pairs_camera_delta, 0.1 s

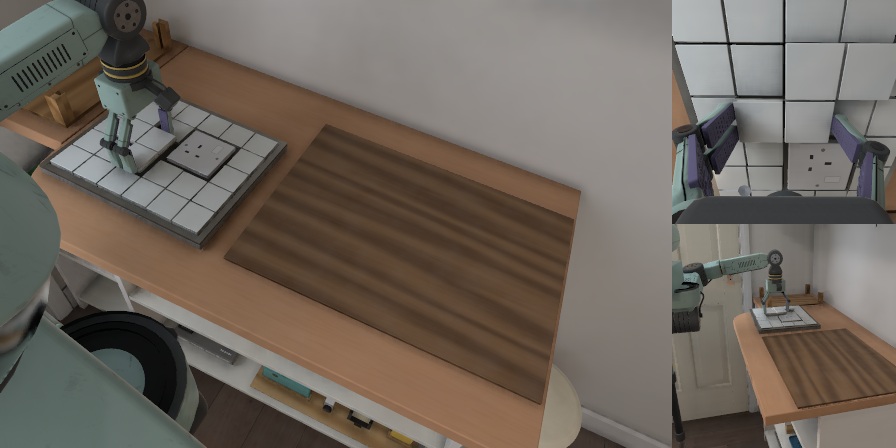R -326 -136 841, -10 63 77, 44 -67 60, 98. Base. Camera 644, 11 -63 -77

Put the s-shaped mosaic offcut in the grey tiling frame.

position x=+0 y=+3 z=+1 rotation rx=+0.1 ry=+0.0 rz=+0.0 grip=-10 | base forward=+0 left=+0 turn_left=+0.0
